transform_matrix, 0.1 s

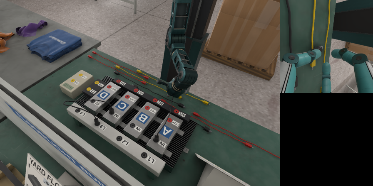R 202 116 60, -67 -16 -72, -71 41 57, 26, tips 0 -22 152, 19 11 153, -18 11 153. Base. Camera 890 317 769, -56 -37 -74, -57 82 3
matrix: -0.203 -0.713 -0.671 0.202 -0.899 0.407 -0.161 0.116 0.388 0.571 -0.724 0.060; gripper: 0.026; thumb: 0.000 -0.022 0.152; index: 0.019 0.011 0.153; middle: -0.018 0.011 0.153
base: 0.000 0.000 0.000

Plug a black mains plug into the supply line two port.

matrix: -0.285 -0.666 -0.690 0.207 -0.897 0.439 -0.054 0.109 0.339 0.603 -0.722 0.055; gripper: 0.027; thumb: 0.000 -0.022 0.153; middle: -0.019 0.011 0.153
